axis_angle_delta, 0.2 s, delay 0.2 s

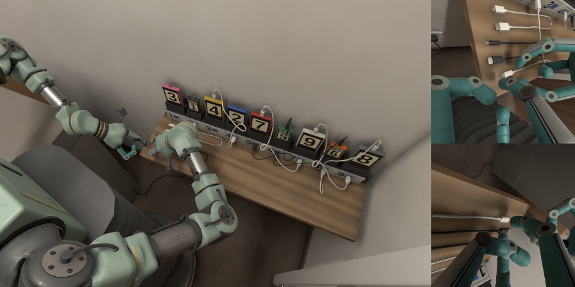R 417 51 830, -12 58 -81, -16 79 59, 31, tips 0 28 103, 18 11 147, -18 10 146. L 395 112 841, 43 -53 -73, 46 -57 68, 10, tips 0 0 146, 16 -10 108, -17 -10 109. Base. Camera 197 -426 1705, 36 31 -88, 58 -81 -5

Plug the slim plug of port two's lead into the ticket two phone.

right position: 0.0 -0.3 -1.4; rotation: -0.08 0.12 -0.99 0.5; gripper: 3.1; thumb: 0.0 0.0 -0.1; index: 0.0 0.0 0.0; middle: 0.0 0.0 -0.1
left position: 0.9 -1.8 -2.0; rotation: 0.46 0.18 -0.87 0.9; gripper: 1.0; index: 0.0 0.0 0.1; middle: 0.0 0.0 0.0
